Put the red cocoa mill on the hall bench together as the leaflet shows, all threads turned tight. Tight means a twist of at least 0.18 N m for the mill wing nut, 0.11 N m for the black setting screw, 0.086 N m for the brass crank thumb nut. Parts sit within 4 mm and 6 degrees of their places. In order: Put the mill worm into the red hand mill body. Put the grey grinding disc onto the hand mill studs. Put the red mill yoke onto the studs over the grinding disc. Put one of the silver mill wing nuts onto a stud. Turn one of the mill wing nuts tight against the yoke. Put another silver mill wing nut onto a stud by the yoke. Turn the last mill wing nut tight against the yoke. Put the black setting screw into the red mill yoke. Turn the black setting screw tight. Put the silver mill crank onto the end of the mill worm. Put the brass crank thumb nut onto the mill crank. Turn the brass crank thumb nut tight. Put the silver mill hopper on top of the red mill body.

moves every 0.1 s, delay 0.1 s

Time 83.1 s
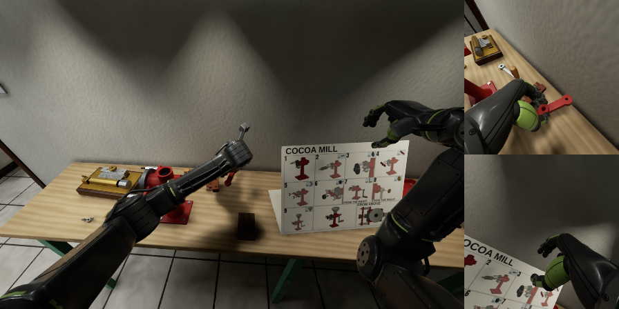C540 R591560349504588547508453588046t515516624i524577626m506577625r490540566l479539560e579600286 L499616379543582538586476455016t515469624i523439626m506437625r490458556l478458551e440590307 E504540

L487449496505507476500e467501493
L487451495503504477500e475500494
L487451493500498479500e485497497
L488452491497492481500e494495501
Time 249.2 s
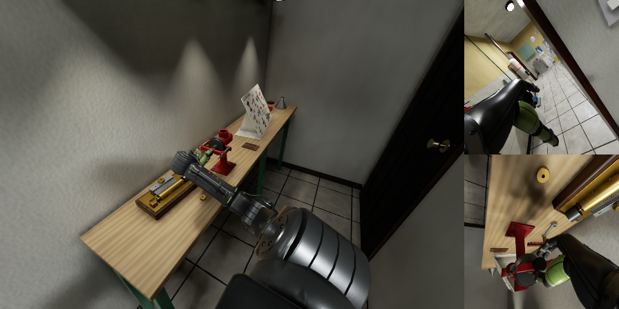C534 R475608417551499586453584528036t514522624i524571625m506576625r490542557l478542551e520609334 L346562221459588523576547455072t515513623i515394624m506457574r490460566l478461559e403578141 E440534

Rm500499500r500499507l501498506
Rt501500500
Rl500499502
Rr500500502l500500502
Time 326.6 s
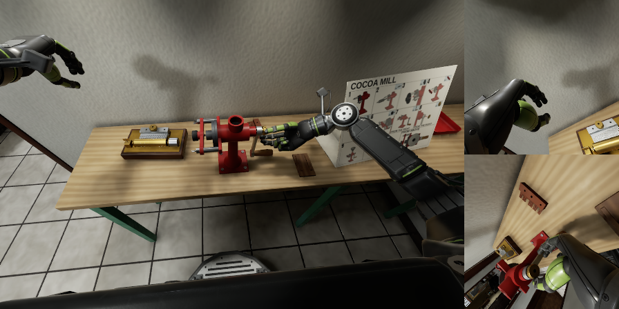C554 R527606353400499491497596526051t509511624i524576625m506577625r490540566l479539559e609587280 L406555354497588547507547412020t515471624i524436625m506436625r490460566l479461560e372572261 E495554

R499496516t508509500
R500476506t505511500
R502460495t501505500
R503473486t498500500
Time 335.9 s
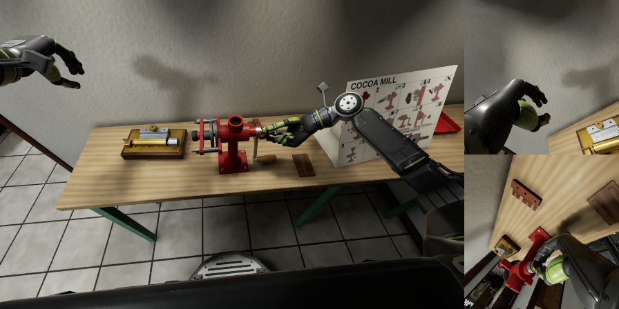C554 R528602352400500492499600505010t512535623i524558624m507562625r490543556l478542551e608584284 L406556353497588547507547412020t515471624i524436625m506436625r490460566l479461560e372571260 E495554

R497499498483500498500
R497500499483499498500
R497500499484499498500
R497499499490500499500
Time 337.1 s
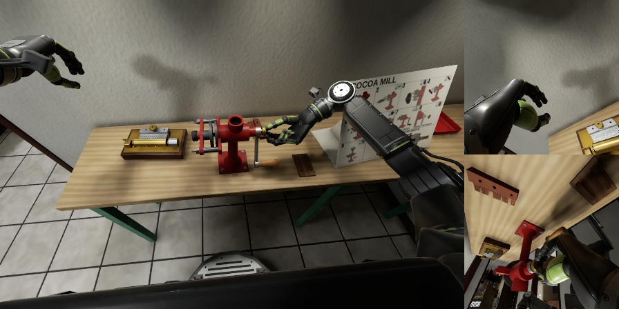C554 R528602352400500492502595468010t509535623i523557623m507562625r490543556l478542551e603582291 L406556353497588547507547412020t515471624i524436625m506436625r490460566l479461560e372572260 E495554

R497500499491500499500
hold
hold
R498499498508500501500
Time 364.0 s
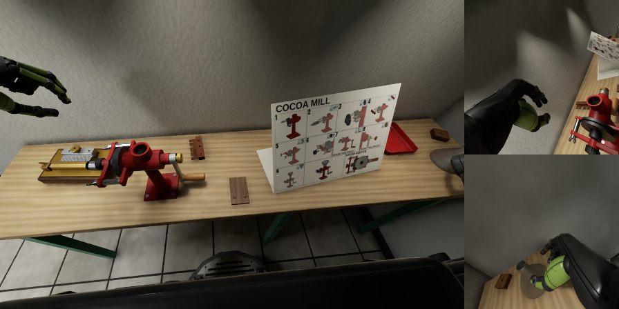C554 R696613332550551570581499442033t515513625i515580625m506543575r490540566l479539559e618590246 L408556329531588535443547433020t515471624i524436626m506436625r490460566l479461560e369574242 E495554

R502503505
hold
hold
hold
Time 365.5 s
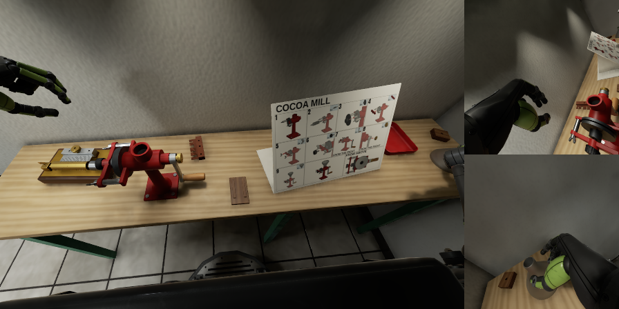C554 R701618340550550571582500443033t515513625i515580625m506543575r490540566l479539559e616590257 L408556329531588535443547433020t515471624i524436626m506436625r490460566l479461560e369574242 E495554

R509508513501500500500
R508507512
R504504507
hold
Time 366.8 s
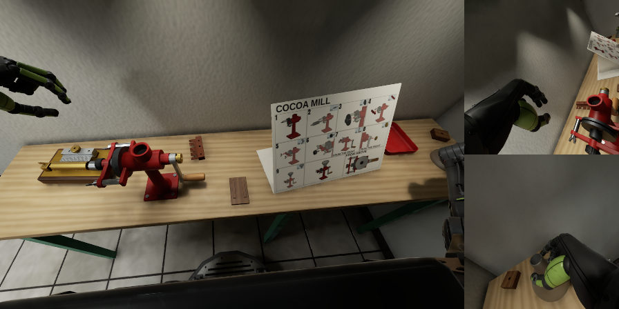C554 R705621345550550571582500442025t515519625i515574625m506543575r490540566l479539559e614589266 L408556329531588535443547433020t515471624i524436626m506436625r490460566l479461560e369574242 E495554

Rt500505500i500495500
Rt500505500i499500500
Rt500505500i500501500
Rt500505500
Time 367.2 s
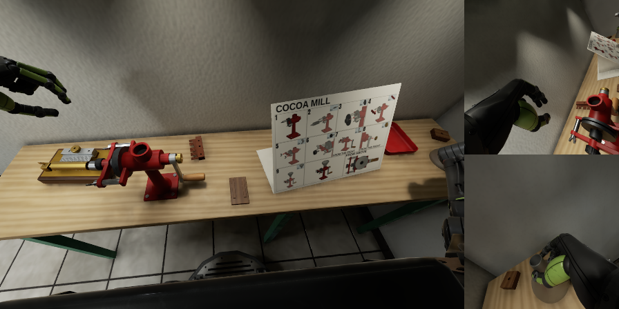C554 R705621345550550571582500442018t515524625i515570626m506543575r490540566l479539559e614589266 L408556329531588535443547433020t515471624i524436626m506436625r490460566l479461560e369574242 E495554

Rt500506499i501492499m500500499
Rt501516495i502481495m500500497r500500498l500501498
Rt502525491i503472491r500500497l501500497
Rt503527489i504472490m500500497
Rt503528489i505472490m500500497r500500497l501500497
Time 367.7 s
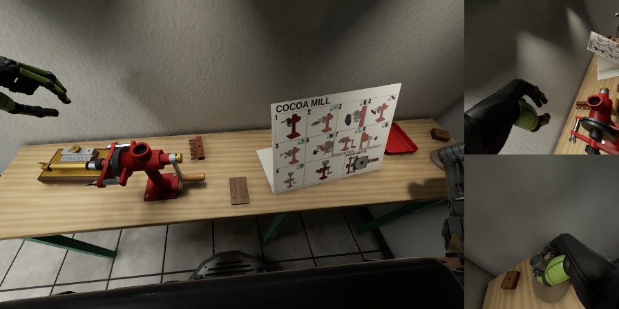C554 R705621345550550571582500442013t515528624i515569625m506543572r490540564l479539558e614589266 L408556329531588535443547433020t515471624i524436626m506436625r490460566l479461560e369574242 E495554

R500498498m500500497r500500497
Rt503527490m500500497l500500498
Rm500500497r500500497l500500498
hold
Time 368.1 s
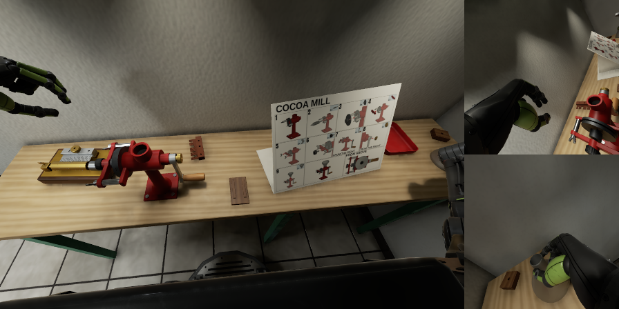C554 R705621345550550571582500442013t515528624i516569625m506544567r490540560l479539554e614589266 L408556329531588535443547433020t515471624i524436626m506436625r490460566l479461560e368574242 E495554

Rm500500497r500501497l500501498
hold
R498491499m500500497l500501498
R495478499499500499500
R486467498497498495500m500501498r499501499l500501499e510495480
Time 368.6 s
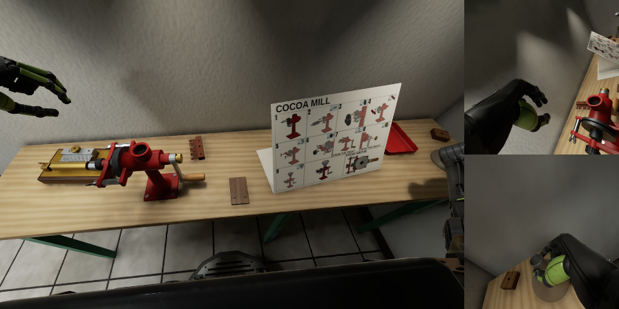C554 R705619345550550570582500442013t515528624i516569625m506544564r490541557l479540552e615589264 L408556329531588535443547433020t515471624i524436626m506436625r490460566l479461560e368574241 E495554

R472463496494496489500
R462463495492495486500
R459465495492494485500t504527490r500502499l500501500
R459466496491494484500e507494477
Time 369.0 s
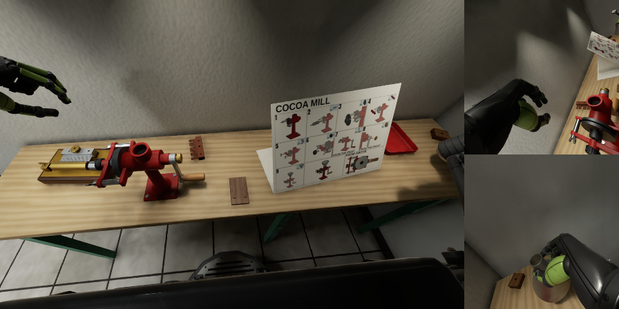C554 R692604344554549568583481448013t515528624i516569625m506545563r490542557l478541551e619588252 L408556329531588535443547433020t515471624i524436626m506436625r490460566l479461560e368574242 E495554

R459468496491495484500e507492481
R457468496492495484500e506492484
R454470495492495484500e505492486
R452471495493495485500e505492489
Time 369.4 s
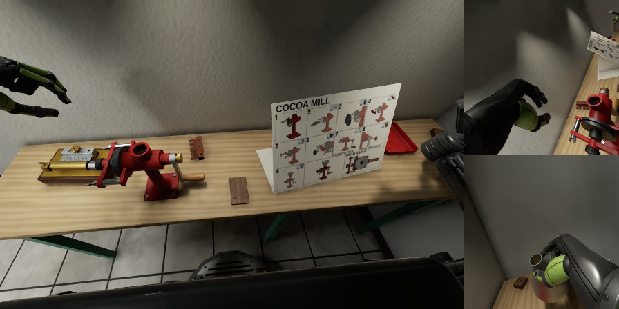C554 R677592343559545567580458457013t515528624i516569625m506545563r490543556l478542551e621585246 L408556329531588535443547433020t515471624i524436626m506436625r490460566l479461560e369574242 E495554

R451474495494495486500e504494492
R451477494494495486500e503494496
R450478494495496487500e503494500
R449478495495496487500e503494505
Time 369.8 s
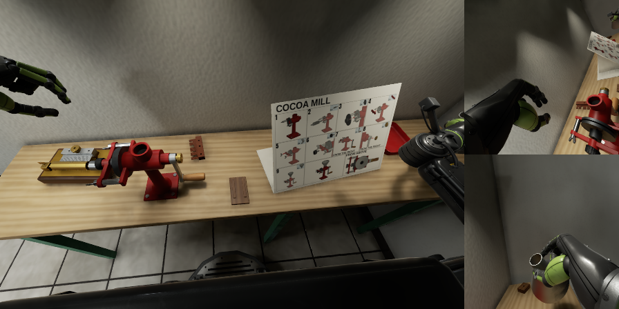C554 R656581341563539567572438468013t516528624i516569625m506545563r490543556l478542551e623582242 L408556329531588535443547433020t515471624i524436626m506436625r490460566l479461560e369574242 E495554

R449478495495496487500e503494508
R450478495496496487500e502494511
R450479495496496487500e497505512
R449480496495495487500e487524510
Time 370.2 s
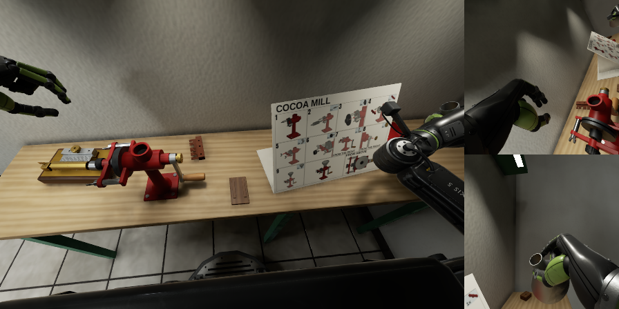C554 R633572339566532568561424477013t516528624i516569625m506545563r490543556l478542551e624580246 L408556329531588535443547433020t515471624i524436626m506436625r490460566l479461560e369574242 E495554

R448482495496495487500e478537509
R448483495497496486500e477534512
R447486495497496486500
R446488495497495486500
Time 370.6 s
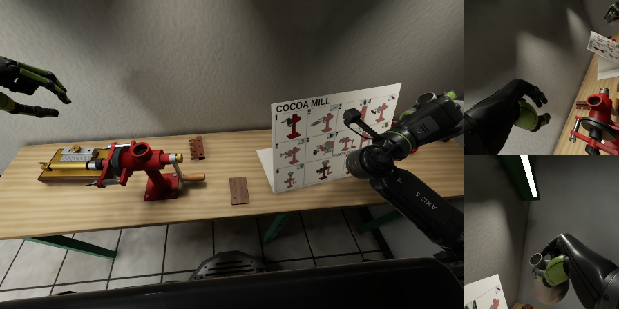C554 R611564337567524570546412486013t517528624i516569625m506545563r490543556l478542551e616592250 L408556329531588535443547433020t515471624i524436626m506436625r490460566l479461560e369574242 E495554

R446489495498495486500
R447490495498496487500e478518521
R447490495498496487500e477517521
R446490495498495486500e474517519
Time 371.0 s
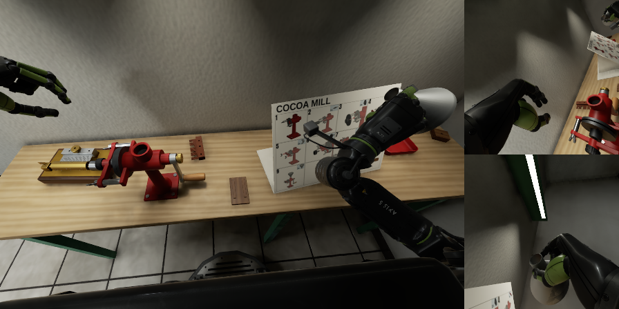C554 R588560335567515573529405493013t517528624i516569625m506545563r490543556l478542551e608601259 L408556329531588535443547433020t515471624i524436626m506436625r490460566l479461560e369574242 E495554

R446491495497495486500e472518519
R446491495498495486500t500527490e470516518
R446492494498495486500e469514516
R446494494498495486500e470512514
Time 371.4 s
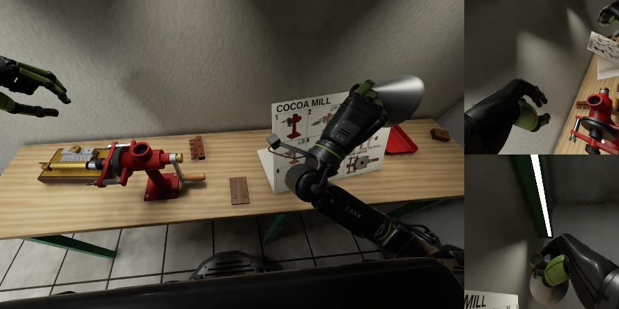C554 R561555333563504577508400499013t517528624i515568625m506545563r490543556l478542551e592610269 L408556329531588535443547433020t515471624i524436626m506436625r490460566l479461560e369574242 E495554

R446497495499495485500e471511513
R446499495500495484500e472509511
R446501494500495484500e473507510
R446502494500495484500e473506509
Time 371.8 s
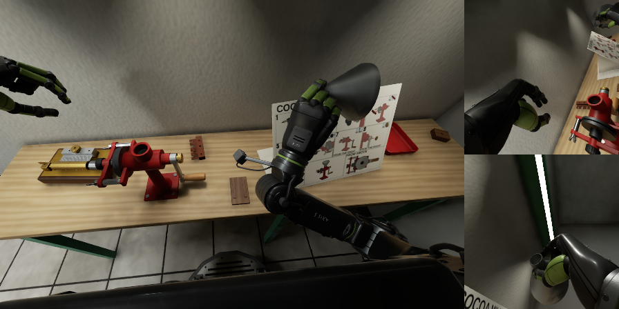C554 R538554331558493581486401501013t517528624i516569625m506545563r490543556l478542551e580614273 L408556329531588535443547433020t515471624i524436626m506436625r490460566l479461560e369574242 E495554

R446502494500495485500e473505508
R446502494499495485500e473504508
R446503494499495484500e474503508
R446504494500494483500
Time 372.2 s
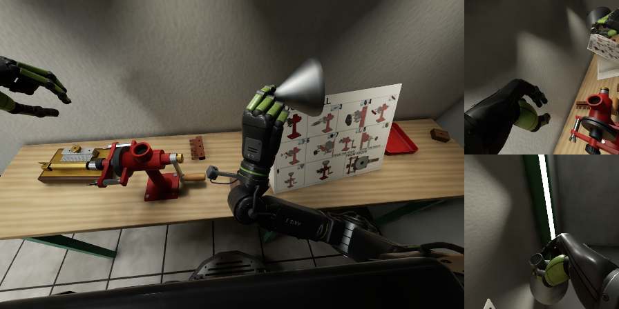C554 R517556330551484584467405502013t517528624i516569625m506545563r490543556l478542551e571616276 L408556329531588535443547433020t515471624i524436626m506436625r490460566l479461560e369574242 E495554

R447504494501494483500e479497513
R448506494501494483500e481495515
R450508494502494482500
R452508494502494481500
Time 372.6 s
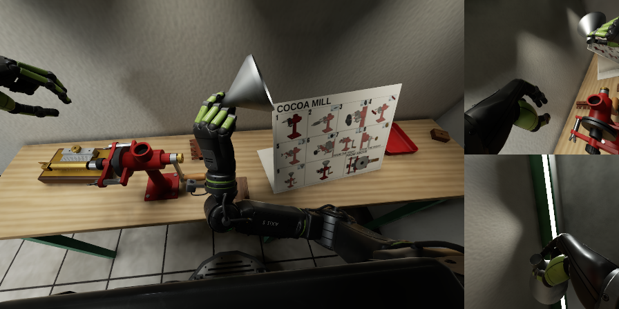C554 R493558328539472588445416498013t517528624i516569625m506545563r490543556l478542551e561616281 L408556329531588535443547433020t515471624i524436626m506436625r490460566l479461560e369574242 E495554

R454508495502494481500
R456509495502494482500
R458510495502494482500
R462510495503494482500t499527490e490493510
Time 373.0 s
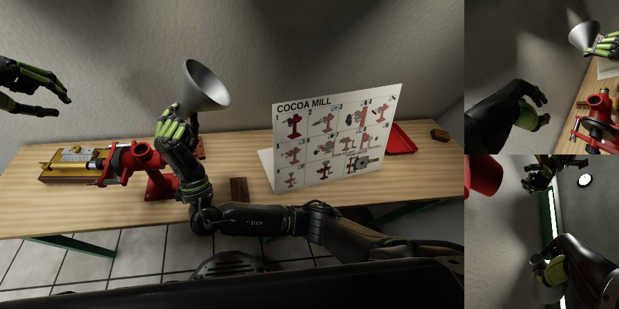C554 R469563326520461590423437490013t517528624i516569625m506545563r490543556l478542551e552614284 L409556329531588535443547433020t515471624i524436626m506436625r490460566l479461560e369574242 E495554

R467510496504494482500
R472510497504494482500
R477511497504494482500
R481512497504494482500t502526491
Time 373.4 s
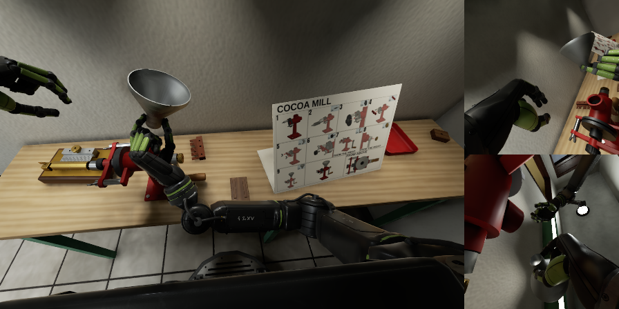C554 R456567325504454589411458482013t515528624i516569625m506545563r490543556l478542551e551612287 L409556329531588535443547433020t515471624i524436626m506436625r490460566l479461560e370574242 E495554

R483512497504494482500
R484512498505494483500
R485513498505494483500
R488515499504495486500
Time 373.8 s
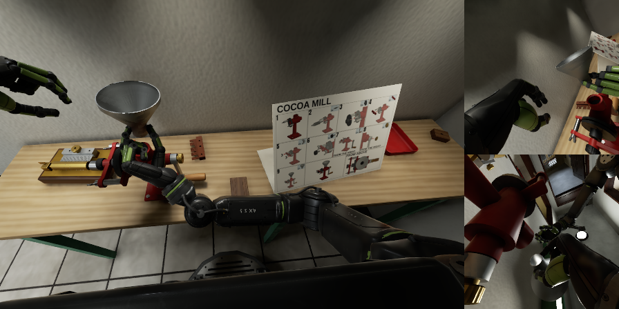C554 R445574324481450584405488471013t514528624i516569625m506545563r490543556l478542551e554608292 L409556329531588535443547433020t515471624i524436626m506436625r490460566l479461560e370574242 E495554

R493515498503497491500
R497512499501499495500e500497504
hold
hold
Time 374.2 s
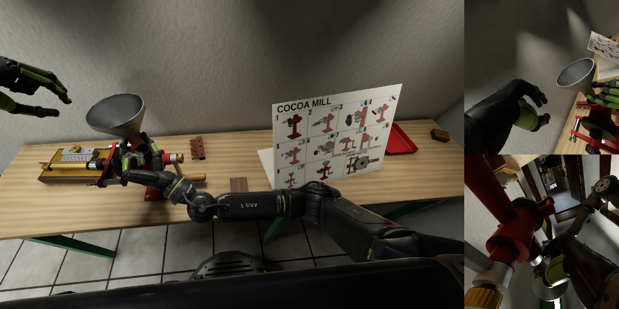C554 R442580323471450582406501467013t514528624i516569625m506545563r490543556l478542551e554607294 L409556329531588535443547433020t515471624i524436626m506436625r490460566l479461560e370574242 E495554

R501498499t504527491
hold
hold
hold
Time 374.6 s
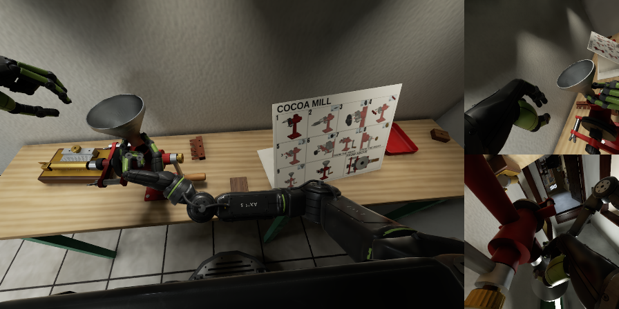C554 R442580323471451582406501467014t515528624i516569625m506545563r490543556l478542551e554607294 L409556329531588535443547433020t515471624i524436626m506436625r490460566l479461560e370574242 E495554

R503498499
hold
R502499499
hold
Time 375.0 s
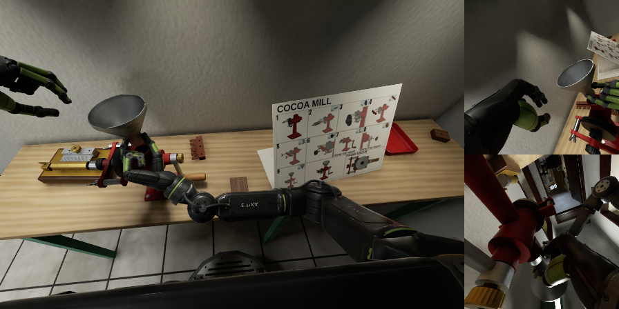C554 R442580323471451582406501467014t515528624i516569625m506545563r490543556l478542551e555607294 L409556329531588535443547433020t515471624i524436626m506436625r490460566l479461560e370574242 E495554

hold
R501503498501500501500
R501507497501500502500
R500509497
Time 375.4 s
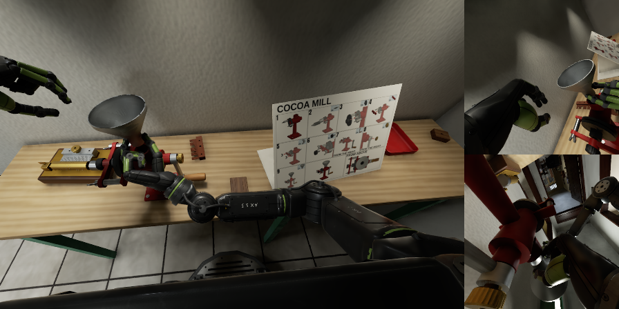C554 R442580323472450582405500467014t515528624i516569625m506545563r490543556l478542551e555607293 L409556329531588535443547433020t515471624i524436626m506436625r490460566l479461560e370574242 E495554

R500508497500500502500
R500505497
hold
hold
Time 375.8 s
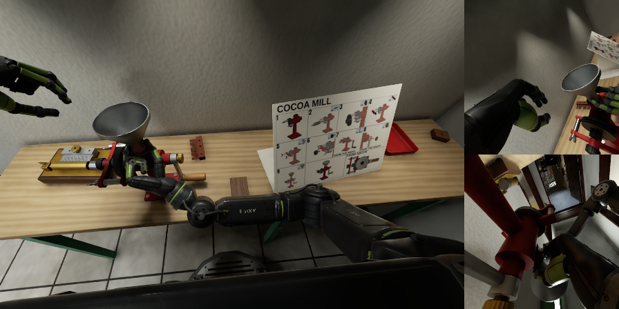C554 R442584322473449582406498467014t515528624i516569625m506545563r490543556l478542551e554608292 L409556329531588535443547433020t515471624i524436626m506436625r490460566l479461560e370574242 E495554

hold
R502499499501500500500
R502500499502500500500
R501501500502500500500
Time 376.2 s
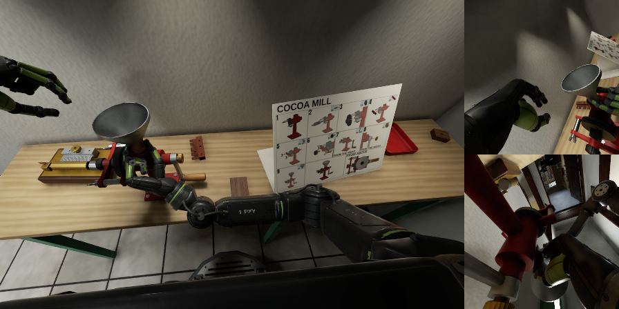C554 R442584322473449581406498467014t515528624i516569625m506545563r490543556l478542551e554608292 L409556329531588535443547433020t515471624i524436626m506436625r490460566l479461560e370574242 E495554

R501501500t504527490
R501501499
R501502499
R501502499
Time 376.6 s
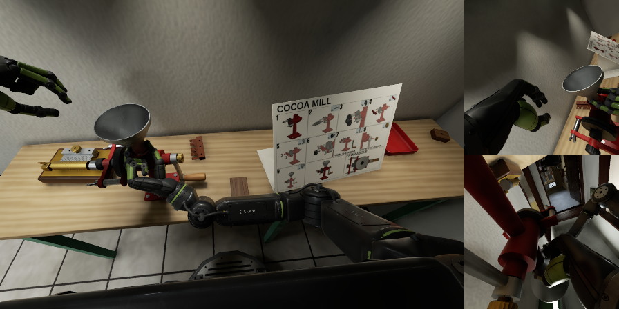C554 R442585322472448581406499467014t516528624i516568625m506545563r490543556l478542551e554608292 L409556329531588535443547433020t515471624i524436626m506436625r490460566l479461560e370574242 E495554

R501502499
R501503499
R501503499
R501503499
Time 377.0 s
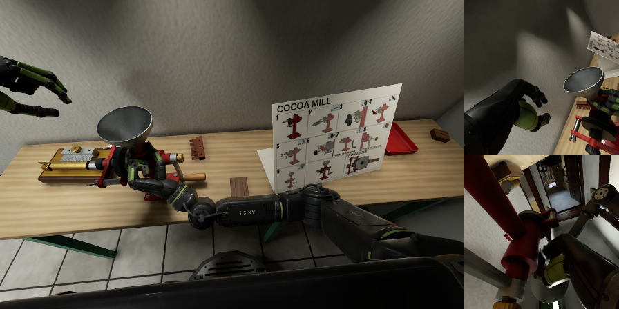C554 R442587322473447581406499467014t516528624i516568625m506545563r490543556l478542551e554609292 L409556329531588535443547433020t515471624i524436626m506436625r490460566l479461560e369574242 E495554

R501498499
hold
hold
R501499499
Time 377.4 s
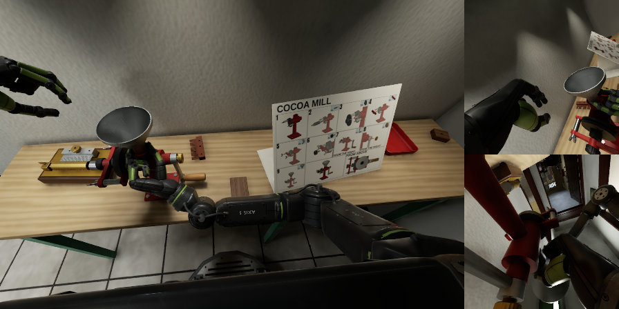C554 R442587322472448581406499467014t516528624i516568625m506545563r490543556l478542551e554609292 L409556329531588535443547433020t515471624i524436626m506436625r490460566l479461560e370574242 E495554

hold
hold
hold
R500500498
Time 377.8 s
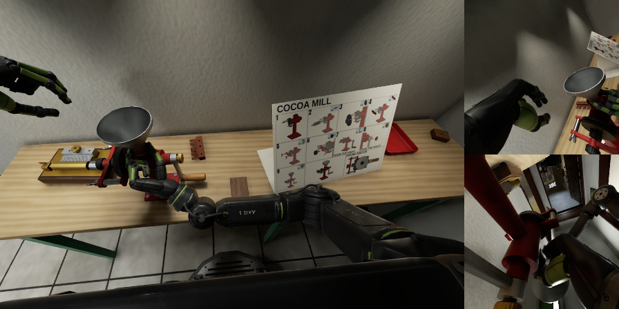C554 R442587322472448581406499467014t516528624i516568625m506545563r490543556l478542551e554609292 L409556329531588535443547433020t515471624i524436626m506436625r490460566l479461560e369574242 E495554

R500502498500500500500
R500504498499500499500
R500505498
R501498499500500500500
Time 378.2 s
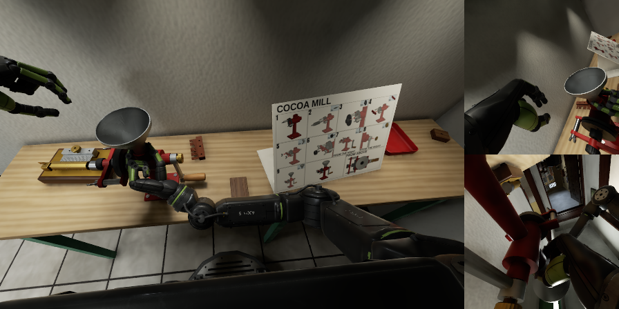C554 R442588322472448581405499467014t514528624i516568625m506545563r490543556l478542551e554609292 L408556329531588535443547433020t515471624i524436626m506436625r490460566l479461560e369574242 E495554

hold
hold
hold
hold
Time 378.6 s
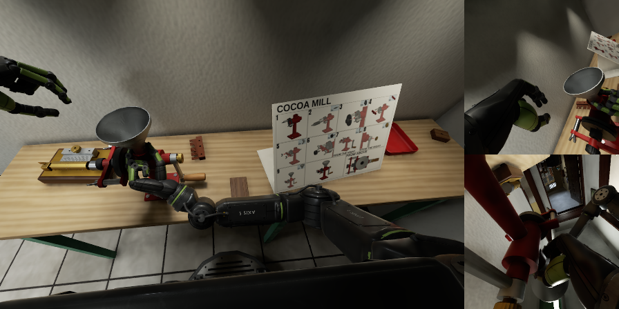C554 R442587322472448581406500467014t515528624i516568625m506545563r490543556l478542551e554609291 L408556329531588535443547433020t515471624i524436626m506436625r490460566l479461560e369574242 E495554

hold
hold
R501501499499500500500
R501503498498500500500
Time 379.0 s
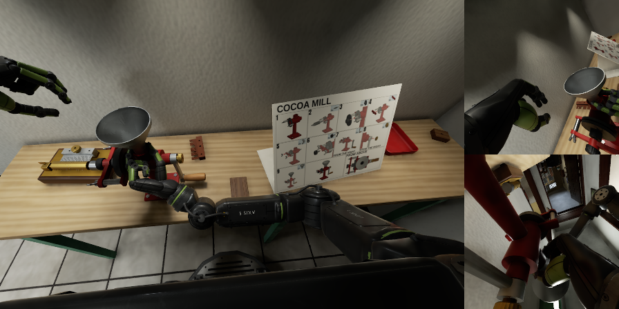C554 R442587322472448581405500467014t515528624i516568625m506545563r490543556l478542551e554609291 L409556329531588535443547433020t515471624i524436626m506436625r490460566l479461560e369574242 E495554

R500504498t506527491
R501498499500500500500
hold
hold
